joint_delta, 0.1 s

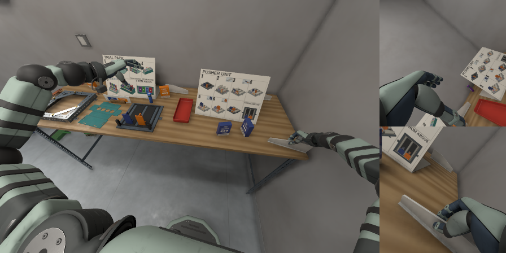R joints 100 45 37 52 14 -20 -44, 649 -438 44, 4 21 -98, 99 -17 0, 0, tips 13 30 104, 19 43 105, 5 43 104, -8 35 52. L joints 100 80 110 95 45 -14 -84, 564 355 371, 51 -33 -79, -74 31 -60, 81, tips 13 10 103, 18 -89 104, 3 -89 105, -11 -90 102. Torso joints 765. Base. Camera 129 19 636, 64 15 -75, 23 -97 0

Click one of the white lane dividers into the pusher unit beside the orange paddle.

R495500502497498496502499t501512496i499496498m500497499r500501498 L500498500499501501500500
